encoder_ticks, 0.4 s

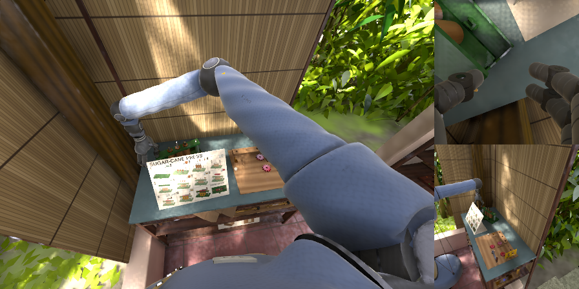R joints 93 -7 -112 74 -70 9 23, 756 245 170, 0 -2 -100, -86 51 -1, 55, tips 0 -41 177, 15 37 178, -15 37 178. Torso joints 873. Base. Head -13 46. Camera 137 -20 870, 68 -15 -72, -22 -98 0
3109,1967,769,2894,1252,2148,2313,55,0,-41,177,15,37,178,-15,37,178,873,0,0,2048,1904,2568

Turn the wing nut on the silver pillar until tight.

3100,1928,765,2803,1246,2176,2290,50,0,-36,176,15,37,178,-15,36,178,873,0,0,2048,1905,2568
